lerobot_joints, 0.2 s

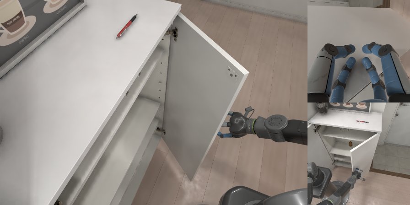R joints -32 -71 -123 131 -15 7 138, 222 -370 725, 77 -16 -61, -28 78 -56, 27, tips 0 -21 147, 21 0 147, 0 21 147, -21 0 147. Camera 286 186 1521, 22 -56 -80, -92 -39 1
{"j1.pos": -32.2, "j2.pos": -70.6, "j3.pos": -122.9, "j4.pos": 131.1, "j5.pos": -14.9, "j6.pos": 6.8, "j7.pos": 138.3, "grip.pos": 18, "thumb_x.pos": 0.0, "thumb_y.pos": -21.2, "thumb_z.pos": 146.9, "index_x.pos": 20.9, "index_y.pos": 0.3, "index_z.pos": 146.7, "middle_x.pos": 0.4, "middle_y.pos": 21.3, "middle_z.pos": 146.6, "ring_x.pos": -20.8, "ring_y.pos": -0.1, "ring_z.pos": 146.9}

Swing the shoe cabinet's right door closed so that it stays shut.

{"j1.pos": -33.8, "j2.pos": -73.5, "j3.pos": -124.4, "j4.pos": 138.1, "j5.pos": -15.4, "j6.pos": -1.1, "j7.pos": 136.0, "grip.pos": 18, "thumb_x.pos": 0.0, "thumb_y.pos": -21.2, "thumb_z.pos": 146.9, "index_x.pos": 21.0, "index_y.pos": 0.3, "index_z.pos": 147.2, "middle_x.pos": 0.4, "middle_y.pos": 21.4, "middle_z.pos": 146.6, "ring_x.pos": -21.5, "ring_y.pos": -0.3, "ring_z.pos": 147.0}
